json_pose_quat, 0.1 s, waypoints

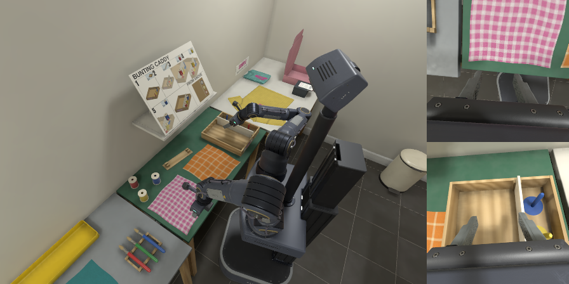R 374 -443 101, 64 -16 -76, -24 -97 0, 73. L 348 198 126, 20 -5 -98, -26 -97 0, 55. Base. Camera 167 640 1065, 19 -67 -72, -96 -29 2
{"right": {"position": [0.374, -0.443, 0.101], "rotation": [0.044, 0.930, -0.113, 0.347], "gripper": 0.073}, "left": {"position": [0.348, 0.198, 0.126], "rotation": [0.012, 0.986, -0.128, 0.105], "gripper": 0.055}, "base": [0.000, 0.000, 0.000]}

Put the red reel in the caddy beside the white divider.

{"right": {"position": [0.404, -0.405, 0.101], "rotation": [0.047, 0.931, -0.128, 0.340], "gripper": 0.075}, "left": {"position": [0.349, 0.198, 0.126], "rotation": [0.015, 0.987, -0.124, 0.102]}}
